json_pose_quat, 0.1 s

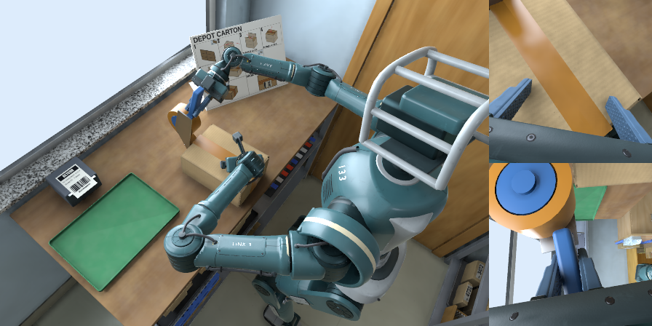R 618 35 261, 5 86 -50, -98 -6 -20, 22. L 432 15 120, 43 -40 -81, -68 -73 0, 106. Base. Camera 102 557 1038, 28 -49 -82, -80 -60 9
{"right": {"position": [0.618, 0.035, 0.261], "rotation": [0.400, -0.663, 0.559, 0.298], "gripper": 0.022}, "left": {"position": [0.432, 0.015, 0.120], "rotation": [0.114, 0.885, -0.347, 0.289], "gripper": 0.106}, "base": [0.000, 0.000, 0.000]}

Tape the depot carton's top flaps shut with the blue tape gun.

{"right": {"position": [0.614, 0.035, 0.275], "rotation": [0.391, -0.660, 0.563, 0.308], "gripper": 0.000}, "left": {"position": [0.431, 0.015, 0.118], "rotation": [0.113, 0.886, -0.347, 0.287]}}
